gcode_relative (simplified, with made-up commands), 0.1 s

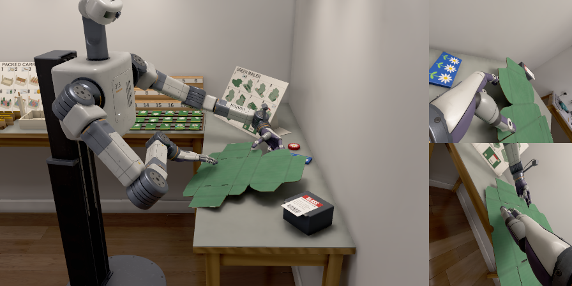R 349 108 809, 25 3 -97, 67 71 20, 30, tips 56 104 74, 27 144 96, 4 153 102, -17 145 97, -40 123 85. L 626 257 877, -25 -94 -24, -96 21 17, 96, tips 15 12 123, 24 -106 124, 7 -107 126, -10 -40 66, -21 -39 59. Base. Camera 736 -1294 1594, -19 89 -40, 98 21 0

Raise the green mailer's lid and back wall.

T1 G91 G1 X14.0 Y4.6 Z0.5 A0.0 B-0.1 C2.9 S29.4
